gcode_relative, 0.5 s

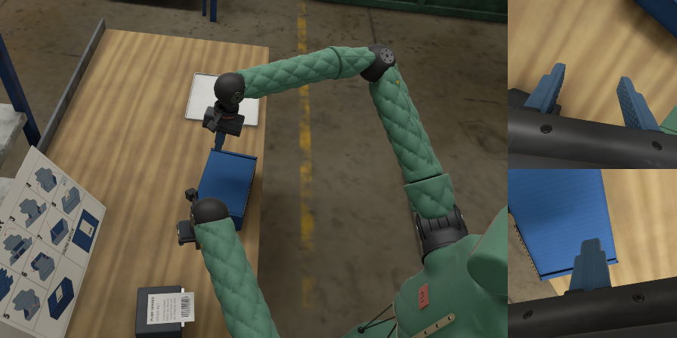R 769 -417 1036, 11 11 -99, 98 -17 9, 0. L 809 -115 994, 19 -27 -94, -96 -27 -12, 60. Base. Camera 738 488 2019, -6 -64 -76, -100 -2 10

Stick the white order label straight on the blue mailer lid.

T1 G91 G1 X7.7 Y-5.9 Z6.0 A0.7 B-0.1 C0.0 S0.2
T2 G91 G1 X-49.9 Y116.8 Z9.2 A17.0 B-29.1 C-3.5 S60.3
